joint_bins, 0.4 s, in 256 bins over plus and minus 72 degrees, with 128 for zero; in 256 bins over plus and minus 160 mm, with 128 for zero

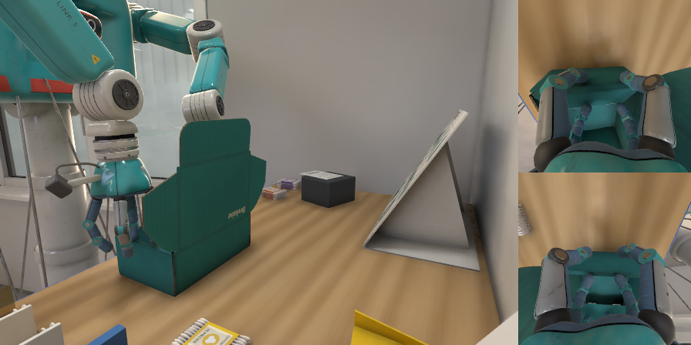R joints 84 38 -123 96 78 -38 -43, 412 -207 865, 5 0 -100, -56 83 -2, 50, tips 0 -32 123, 32 0 123, 0 31 123, -33 0 123. L joints 78 7 -109 62 80 -48 -66, 470 -6 850, 18 -5 -98, 82 56 12, 62, tips 0 37 123, 39 0 123, 0 -39 123, -36 0 123. Torso joints 591. Base. Camera 747 -558 1057, -33 92 -20, 94 33 -2

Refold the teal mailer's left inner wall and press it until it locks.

128 128 128 128 128 128 128 128 128 128 128 128 128 128 128 129 128 128 128 128 129 124 120 129 113 130 146 53 128 118 125 111 128 123 128 145 123 144 128 123 128 128 128 128
